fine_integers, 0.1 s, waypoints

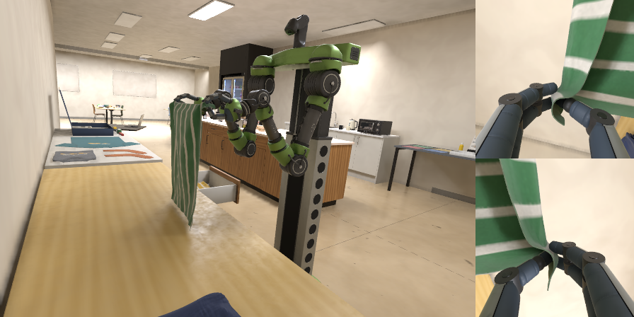R 615 -145 1298, 98 0 17, -17 0 98, 0, tips 0 -7 143, 12 1 145, -12 1 145. L 617 162 1298, 98 0 17, 17 0 -98, 0, tips 0 5 142, 12 -5 144, -12 -5 144. Base. Camera 1043 1039 1309, -54 -82 -21, -84 54 7
61460,-14519,129783,10811,10781,12828,0,0,-715,14339,1151,80,14507,-1152,99,14494,61662,16228,129840,-10785,10820,-12895,0,0,501,14196,1151,-500,14426,-1152,-506,14426,0,0,0

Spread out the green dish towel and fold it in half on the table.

61454,-14504,129811,10801,10759,12850,0,0,1582,12926,1151,-1749,13450,-1152,-1759,13419,61663,16219,129873,-10762,10804,-12898,0,0,-1416,13043,1151,1057,13584,-1152,1055,13643,1,7,1
